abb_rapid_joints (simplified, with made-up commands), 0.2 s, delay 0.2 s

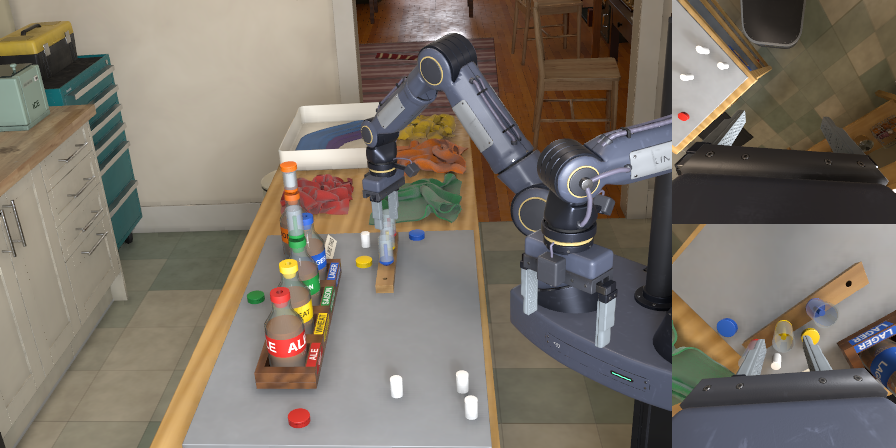R joints 66 20 -26 92 11 51 -19, 84 -647 977, 0 0 -100, 97 25 0, 53. L joints -23 18 3 88 -19 83 29, 429 120 1189, 0 0 -100, 0 100 0, 110. Torso joints 585. Base. Camera 1246 708 1829, -54 -72 -43, -77 63 -9
T_ROB_R: MoveAbsJ [66.3,19.5,-26.2,92.2,10.7,50.6,-19.4], v10, fine, tool0;
T_ROB_R: g_MoveTo 52.9;
T_ROB_L: MoveAbsJ [-22.7,18.4,2.9,88.1,-19.1,82.9,29.5], v10, fine, tool0;
T_ROB_L: g_MoveTo 110.0;
Set_torso [584.9];
Set_base [0.0,0.0,0.0];

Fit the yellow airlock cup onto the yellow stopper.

T_ROB_R: MoveAbsJ [68.1,23.6,-24.8,93.7,13.7,44.8,-21.9], v100, fine, tool0;
Set_base [0.1,0.1,0.0];
